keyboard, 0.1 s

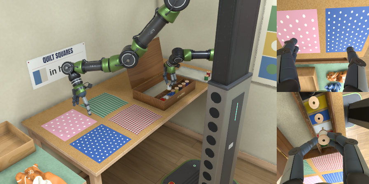R 182 828 1640, 0 100 0, 60 0 -80, 22, tips 0 -20 145, 12 19 147, -12 20 147. L -348 798 1307, 0 100 0, 67 0 -74, 126, tips 0 75 145, 12 -74 147, -12 -74 147. Base. Camera 965, -2 48 88, 100 4 0

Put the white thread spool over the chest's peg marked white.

R> a1 f11 w1 x15
